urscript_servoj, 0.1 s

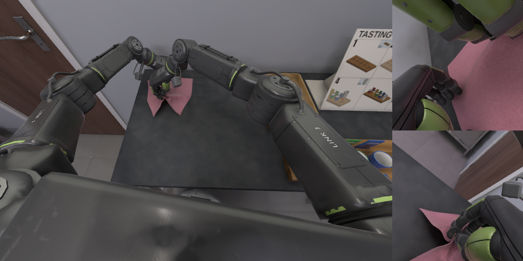R joints 78 -16 -85 42 100 -58 -48, 497 223 66, 5 0 -100, -11 99 -1, 0, tips 15 57 117, 24 56 125, 3 55 123, -13 52 122, -28 55 109. L joints 67 34 -67 47 104 -56 -86, 658 250 17, 32 4 -95, -21 98 -3, 55, tips 15 -12 125, 21 -82 125, 4 -82 125, -12 -80 122, -28 -82 109. Torso joints 436. Base. Head 10 60. Camera 91 14 538, 49 8 -87, 17 -98 0
servoj([1.3648, -0.2706, -1.4805, 0.7246, 1.7521, -1.0130, -0.8408]) # right
rq_move(255) # right
set_thumb([0.015, 0.057, 0.117]) # right
set_index([0.024, 0.056, 0.125]) # right
set_middle([0.003, 0.055, 0.123]) # right
set_ring([-0.013, 0.052, 0.122]) # right
set_little([-0.028, 0.055, 0.109]) # right
servoj([1.1664, 0.5903, -1.1691, 0.8270, 1.8163, -0.9772, -1.4955]) # left
rq_move(110) # left
set_thumb([0.015, -0.012, 0.125]) # left
set_index([0.021, -0.082, 0.125]) # left
set_middle([0.004, -0.082, 0.125]) # left
set_ring([-0.012, -0.080, 0.122]) # left
set_little([-0.028, -0.082, 0.109]) # left
set_torso([0.436])
set_base([0.000, 0.000, 0.0000])
set_head([0.1744, 1.0476])

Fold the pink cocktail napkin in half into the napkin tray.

set_thumb([0.020, 0.074, 0.105]) # right
set_index([0.020, 0.038, 0.116]) # right
set_middle([0.004, 0.048, 0.120]) # right
servoj([1.1584, 0.5977, -1.1634, 0.8397, 1.8221, -0.9785, -1.5007]) # left
rq_move(138) # left
set_thumb([0.015, -0.020, 0.124]) # left
set_index([0.021, -0.076, 0.125]) # left
set_middle([0.004, -0.077, 0.125]) # left
set_ring([-0.012, -0.077, 0.122]) # left
set_little([-0.028, -0.079, 0.109]) # left
set_base([0.000, 0.000, 0.0003])
set_head([0.1728, 1.0473])
